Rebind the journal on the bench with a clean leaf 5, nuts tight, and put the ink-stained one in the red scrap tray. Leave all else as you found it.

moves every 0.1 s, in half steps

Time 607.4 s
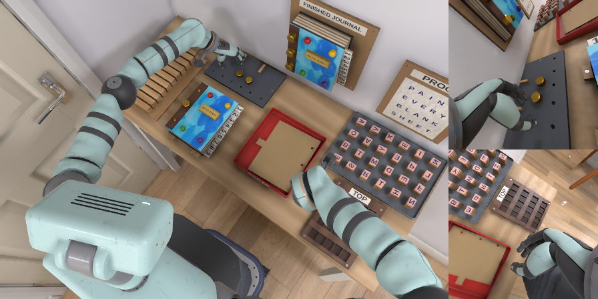C568 R517717307462571560539571441020t513523604i520556605m505556605e550633237 L476746421499600500401499486034t512484604i520438605m506438606e405689366

L537496470
hold
hold
hold
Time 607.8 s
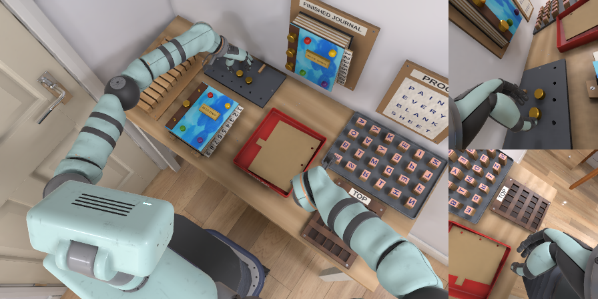C568 R517717307462571560539571441020t513523604i520556605m505556605e550633237 L481746418499600500401499486034t512484604i520438605m506438606e407689366

hold
hold
L497494497
hold
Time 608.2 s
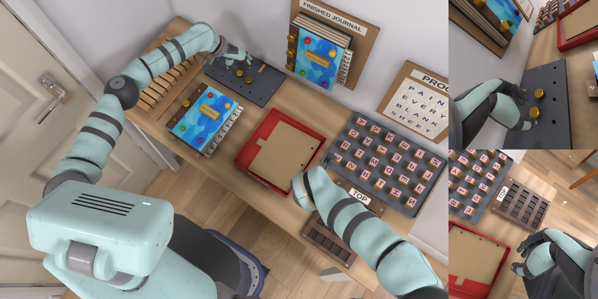C568 R517717307462571560539571441020t513523604i520556605m505556605e550633237 L481745418499600499401499486034t512484604i520438605m506438606e407689366

hold
hold
L499520497
L499540497t500497500i500502500m500504499
L499528497t500495500i500504500m500506499
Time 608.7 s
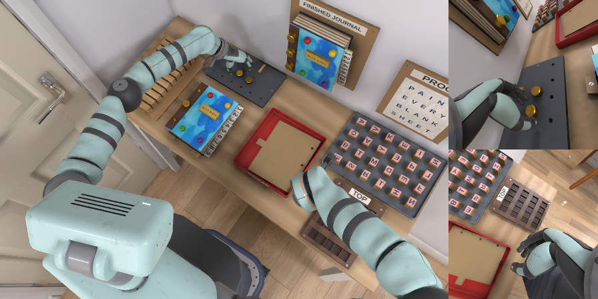C568 R517717307462571560539571441020t513523604i520556605m505556605e550633237 L481750418500600499401499486033t512484604i520438605m506438605e408692365

L497508497m500505500
Lt500496500i500504500m500504500
Lt500496500i500504500m500504500
Lt500496500i500504500m500505500
